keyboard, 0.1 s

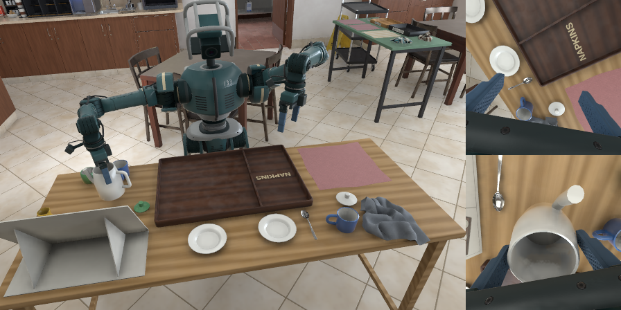R -512 703 945, 1 100 -1, -53 1 85, 93. L 176 531 983, -11 99 -7, 52 12 84, 110. Base. Camera 863, -2 56 83, 100 4 0

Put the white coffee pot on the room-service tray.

R> d9 r1 e4 x8 L> d5 f3 s3 q3 j1
